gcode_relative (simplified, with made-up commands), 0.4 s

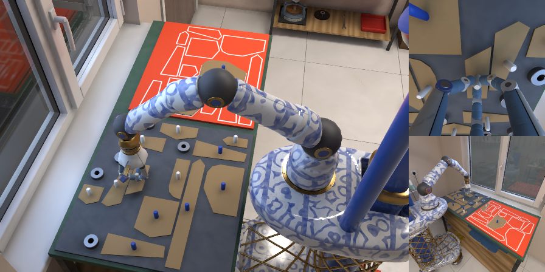R 599 61 56, 0 0 -100, 88 -47 0, 9, tips 0 -12 146, 11 7 145, -11 6 146. Base. Camera 220 767 1233, 13 -61 -78, -98 -21 0

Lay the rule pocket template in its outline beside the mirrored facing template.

G91 G1 X-3.3 Y-44.7 Z32.1 A0.5 B-0.1 C9.1 S0.0
